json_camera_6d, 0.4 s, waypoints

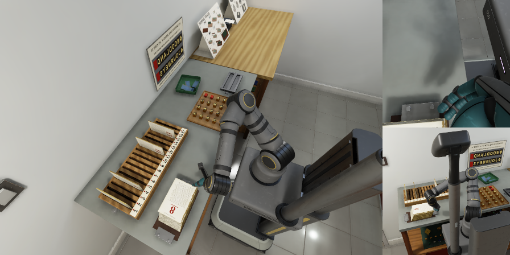R 25 248 789, -71 37 60, 65 3 76, 22, tips 13 22 104, 18 56 105, 3 57 105. Base. Camera 887, -4 -59 -81
{"arm": {"position": [0.025, 0.248, 0.789], "rotation": [-0.264, -0.928, 0.263, 0.653, 0.029, 0.757], "gripper": 0.022, "thumb": [0.013, 0.022, 0.104], "index": [0.018, 0.056, 0.105], "middle": [0.003, 0.057, 0.105]}, "base": [0.000, 0.000, 0.000]}

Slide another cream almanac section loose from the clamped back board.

{"arm": {"position": [-0.074, 0.262, 0.786], "rotation": [-0.551, -0.750, 0.366, 0.684, -0.154, 0.713], "gripper": 0.022, "thumb": [0.013, 0.022, 0.104], "index": [0.017, 0.056, 0.105], "middle": [0.003, 0.057, 0.105]}, "base": [0.000, 0.000, 0.000]}
